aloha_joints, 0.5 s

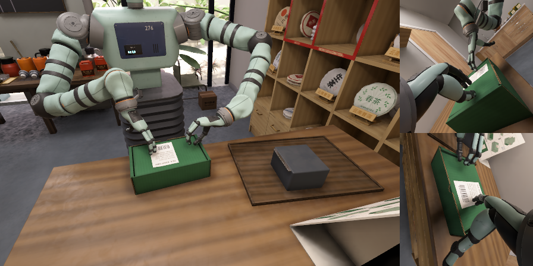R joints 40 31 -44 117 66 -113 70, 419 -79 938, -6 -17 -98, 87 48 -13, 81, tips 13 -31 89, 18 110 90, 3 110 91. L joints 68 56 -93 87 2 38 48, 479 88 946, 10 -57 -82, -15 81 -57, 15, tips 13 -27 104, 18 -54 105, 3 -55 105. Torso joints 315. Base. Camera 999 -61 1336, -79 26 -55, 32 95 0
[1.191, 0.986, -1.621, 1.526, 0.028, 0.657, 0.839, 0.19, 0.013, -0.027, 0.104, 0.018, -0.054, 0.105, 0.003, -0.055, 0.105, 0.692, 0.540, -0.773, 2.041, 1.151, -1.964, 1.214, 1.00, 0.013, -0.031, 0.089, 0.018, 0.110, 0.090, 0.003, 0.110, 0.091, 0.315, 0.000, 0.000, 0.000]

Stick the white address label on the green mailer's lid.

[1.178, 0.973, -1.617, 1.507, 0.025, 0.665, 0.826, 0.51, 0.010, 0.000, 0.105, 0.019, -0.054, 0.106, 0.003, -0.055, 0.105, 0.653, 0.506, -0.823, 2.131, 1.142, -2.072, 1.336, 1.00, 0.012, -0.031, 0.089, 0.017, 0.110, 0.089, 0.003, 0.111, 0.091, 0.314, 0.000, 0.000, 0.000]
